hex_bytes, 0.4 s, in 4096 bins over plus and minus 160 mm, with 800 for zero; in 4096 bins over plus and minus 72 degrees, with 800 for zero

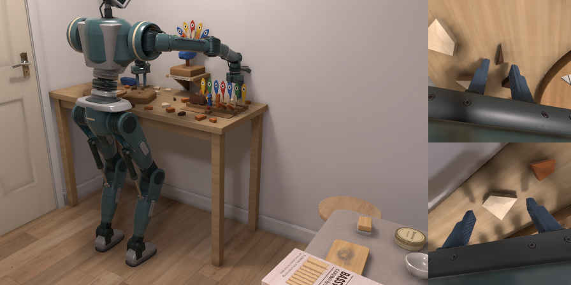R 118 598 2326, 0 100 0, 56 0 -83, 83. L -459 603 2597, 0 100 0, -87 0 -50, 33. Base. Camera 643, 0 36 93, 100 0 0

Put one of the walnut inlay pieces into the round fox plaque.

8008008008008008003ED7E97FB8C97F880C80BB3D800800800
